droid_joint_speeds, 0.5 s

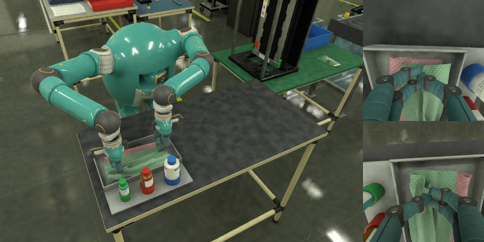R joints 129 82 -98 85 108 -87 -147, 563 -357 49, -7 0 -100, -99 9 7, 0, tips 0 4 142, 12 17 144, -12 15 146. L joints 131 11 -76 51 -86 87 62, 554 -172 49, 7 -9 -99, 99 -9 7, 0, tips 0 -3 143, 12 -10 144, -12 -1 146. Torso joints 322. Base. Camera 1188 -483 798, -64 40 -66, 52 85 1

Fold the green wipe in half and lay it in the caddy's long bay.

[-0.01, -0.02, 0.00, -0.03, 0.02, -0.02, -0.02, 1.00, 0.000, 0.000, 0.000, 0.000, 0.000, 0.000, 0.000, 0.000, 0.000, -0.02, 0.01, 0.01, 0.03, 0.02, 0.00, 0.01, 1.00, 0.000, 0.000, 0.000, 0.000, 0.000, 0.000, 0.000, 0.000, 0.000, 0.000, 0.000, 0.000, 0.000]
